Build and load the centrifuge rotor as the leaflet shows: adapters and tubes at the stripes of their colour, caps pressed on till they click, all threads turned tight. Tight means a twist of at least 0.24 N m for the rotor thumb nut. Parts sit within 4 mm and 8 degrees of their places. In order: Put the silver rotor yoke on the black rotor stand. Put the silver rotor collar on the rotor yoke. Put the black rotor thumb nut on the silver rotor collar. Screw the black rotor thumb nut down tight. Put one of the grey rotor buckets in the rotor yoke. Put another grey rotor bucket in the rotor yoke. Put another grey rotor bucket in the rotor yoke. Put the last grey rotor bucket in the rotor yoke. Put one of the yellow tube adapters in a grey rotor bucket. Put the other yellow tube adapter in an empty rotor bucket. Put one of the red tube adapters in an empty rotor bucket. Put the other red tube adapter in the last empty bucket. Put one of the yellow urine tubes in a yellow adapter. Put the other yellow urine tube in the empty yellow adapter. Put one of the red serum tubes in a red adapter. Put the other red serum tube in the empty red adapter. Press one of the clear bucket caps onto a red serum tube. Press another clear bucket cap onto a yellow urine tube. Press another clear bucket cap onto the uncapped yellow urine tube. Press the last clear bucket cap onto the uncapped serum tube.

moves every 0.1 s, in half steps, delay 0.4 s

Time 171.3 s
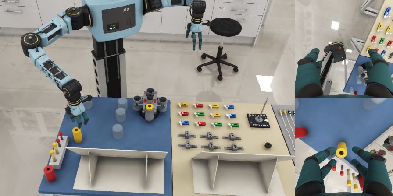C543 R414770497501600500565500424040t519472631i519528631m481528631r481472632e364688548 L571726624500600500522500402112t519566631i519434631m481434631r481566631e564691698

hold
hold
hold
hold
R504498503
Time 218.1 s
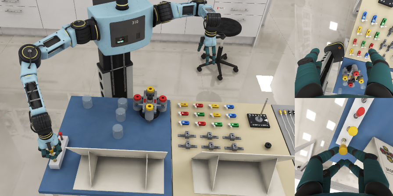C543 R395771453500600500591500542015t519483631i519514631m481507630r481496630e371683518 L585726589500600500522500402112t519566631i519434631m481434631r481566631e578691663

R628458592502452500500
R633468597502446500500
R637474600502442500500
R636476602502440500500
R636476602502438498500e540486456 Le500502500
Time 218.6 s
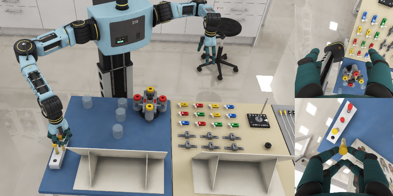C543 R414756466500600499578501563015t519483631i519514631m481507630r481496630e367681524 L585726590500600500522500402112t519566631i519434631m481434631r481566631e579690663

R636476602502436498500e556484447
R637476600502434498500e568476441
R636478602502432498500
R636476602502432498500
R636476602502432498500
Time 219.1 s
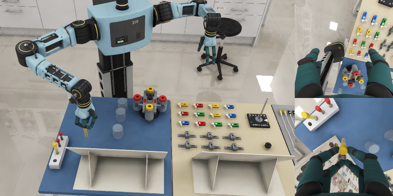C543 R439751484500600499550501587015t519483631i519514631m481507630r481496630e372680518 L585726590500600500522500402112t519566631i519434631m481434631r481566631e579691663

R636476602502434498500
R636476602500436498500e641482448
R636478602500438498500e650478458
R636478602500440498500
R636478604502442498500
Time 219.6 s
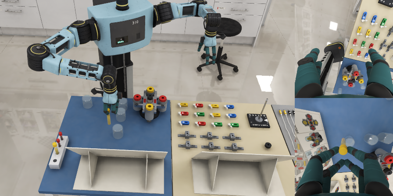C543 R466747503500600499506501600015t519483631i519514631m481507630r481496630e392676505 L585726590500600500522500402112t519566631i519434631m481434631r481566631e579691663

R632480601502448498500
R627484598502454498500e652496515
R611494585500462498500
R587508569500472498500
R559514547501480496500
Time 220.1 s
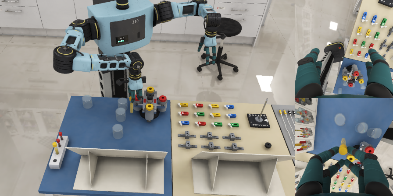C543 R494742522499600499466501594015t519483631i519514631m481507630r481496630e423672499 L585726590500600500522500402112t519566631i519434631m481434631r481566631e578690663

R532512528
hold
hold
hold
R498500502
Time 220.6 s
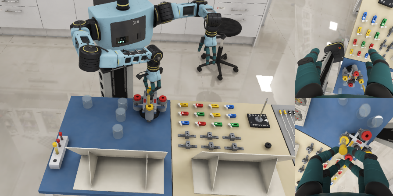C543 R511743535500600499448501585015t519483631i519514631m481507630r481496630e443673503 L586726590500600500522500402112t519566631i519434631m481434631r481566631e579691663

hold
hold
R494500499
hold
hold
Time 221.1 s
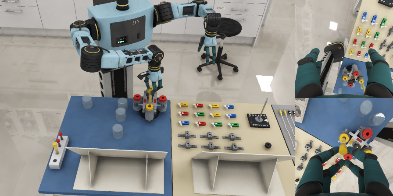C543 R511743535501600500447501585015t519483631i519514631m481507630r481496630e443674503 L585726590500600500522500402112t519566631i519434631m481434631r481566631e579691663

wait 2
R497516504502500502500
R497532506
R497550506
R497556504
R496560501
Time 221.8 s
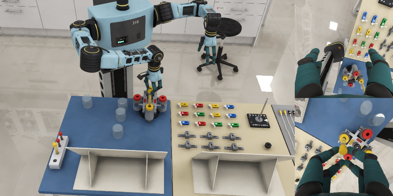C543 R511743535501600500448501585015t519483631i519514631m481507630r481496630e443674503 L585726590500600500522500402112t519566631i519434631m481434631r481566631e579691663

R496560501
R496560501e509524504
R498558502
R498550500
R498540502
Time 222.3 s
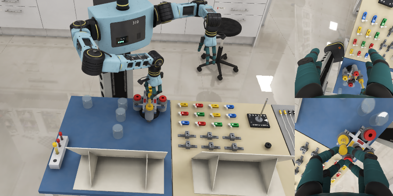C543 R511754536499600500448499585015t519483631i519514631m481507630r481496630e445680503 L585726590500600500522500402112t519566631i519434631m481434631r481566631e579691663

R496526501
hold
hold
hold
hold
